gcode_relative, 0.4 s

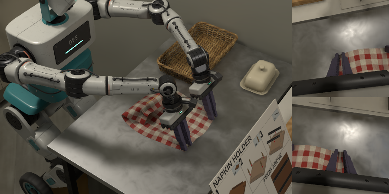R 692 -38 17, 35 -2 -94, -5 -100 0, 19. L 697 148 17, 34 -1 -94, -5 -100 0, 11. Base. Camera 1244 -1046 1355, -42 59 -69, 82 57 -1

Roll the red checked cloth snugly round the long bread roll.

T1 G91 G1 X0.1 Y0.5 Z0.0 A-0.1 B0.0 C-0.2 S5.5
T2 G91 G1 X0.2 Y-0.3 Z0.0 A0.0 B0.2 C0.0 S0.0
